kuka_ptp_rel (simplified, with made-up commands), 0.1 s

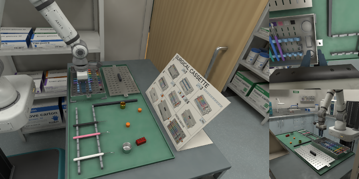R joints -4 18 133 1 29 3, 432 26 84, 0 1 -100, 0 -100 -1, 21. Torso joints 533. Base. Camera 436 -720 640, 29 75 -60, 95 -29 10

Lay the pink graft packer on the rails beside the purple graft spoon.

PTP_REL {A1 3.67, A2 0.05, A3 -0.07, A4 0.01, A5 0.02, A6 -3.68}
